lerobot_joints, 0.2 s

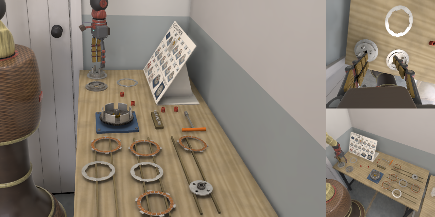R joints -31 11 39 103 -1 28 9, 435 238 919, -1 -1 -100, 39 -92 1, 75. Torso joints 279. Base. Camera 556 -1539 1544, 10 89 -44, 99 -8 6
{"j1.pos": -30.6, "j2.pos": 10.7, "j3.pos": 38.5, "j4.pos": 103.0, "j5.pos": -1.1, "j6.pos": 28.3, "j7.pos": 8.7, "grip.pos": 57, "t1.pos": 278.9, "forward.pos": 0.0, "left.pos": 0.0, "turn_left.pos": 0.0}

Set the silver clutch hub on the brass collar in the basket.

{"j1.pos": -35.1, "j2.pos": 12.5, "j3.pos": 38.1, "j4.pos": 100.8, "j5.pos": 0.0, "j6.pos": 28.6, "j7.pos": 8.8, "grip.pos": 57, "t1.pos": 278.9, "forward.pos": 0.0, "left.pos": 0.0, "turn_left.pos": 0.0}
